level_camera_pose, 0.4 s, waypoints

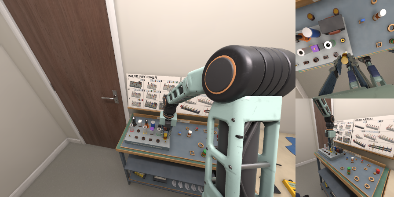R 119 572 424, 0 100 0, 98 0 -18, 22. Base. Camera 714, 0 55 84, 100 0 0
R530643356500600500598500482022 B500500500

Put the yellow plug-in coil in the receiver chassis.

R519647359500600500598500482013
